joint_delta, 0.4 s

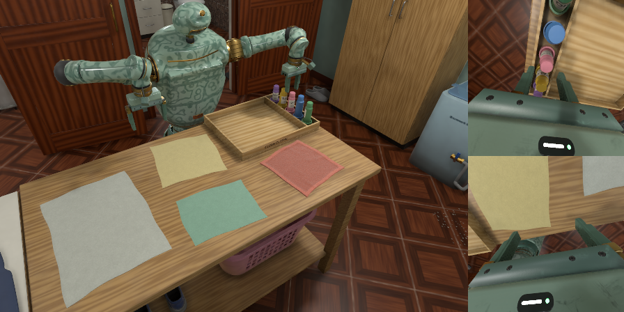R joints 157 68 -119 119 -106 120 -173, 436 -325 180, -1 0 -100, 0 -100 0, 110. L joints 137 71 -102 115 148 -125 88, 467 353 149, 1 1 -100, 0 -100 -1, 45. Torso joints 165. Base. Camera 1393 -556 795, -65 41 -64, 53 85 0

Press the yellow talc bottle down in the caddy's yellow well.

L528549497574530475546500 B500500500
